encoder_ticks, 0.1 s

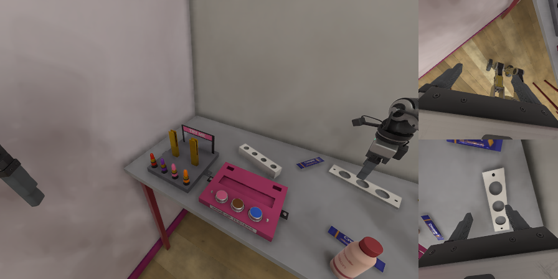R joints 72 69 -77 60 -93 84 -45, 450 -555 85, 0 1 -100, 58 -81 -1, 73. L joints 120 78 -100 126 -74 102 -126, 320 310 253, 0 0 -100, 8 -100 0, 110. Torso joints 406. Base. Camera 126 -10 494, 79 -9 -60, -12 -99 0
2871,2830,1173,2734,985,3005,1540,73,3410,2937,911,3482,1210,3207,613,110,406,0,0,2048

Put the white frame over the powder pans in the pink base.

2851,2796,1172,2620,986,2976,1472,73,3410,2937,911,3482,1210,3207,613,110,406,0,0,2048
